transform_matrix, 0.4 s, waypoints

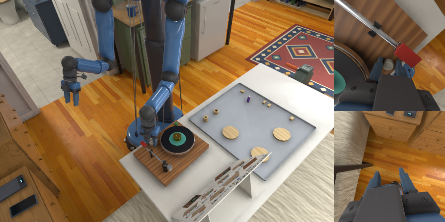R 523 -261 194, 38 -4 -92, -10 -100 0, 50. L 555 219 55, 5 0 -100, 0 -100 0, 35. Base. Camera 1210 618 1109, -62 -28 -73, -34 94 -6
right matrix: 0.918 -0.097 0.384 0.523 -0.089 -0.995 -0.038 -0.261 0.386 0.001 -0.923 0.194; gripper: 0.050
left matrix: 0.999 0.005 0.051 0.555 0.005 -1.000 0.000 0.219 0.051 0.000 -0.999 0.055; gripper: 0.035
base: 0.000 0.000 0.000

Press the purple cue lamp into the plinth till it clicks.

right matrix: 0.918 -0.097 0.385 0.523 -0.088 -0.995 -0.039 -0.260 0.387 0.002 -0.922 0.194
left matrix: 0.999 0.022 0.049 0.549 0.022 -1.000 0.001 0.224 0.049 0.000 -0.999 0.098
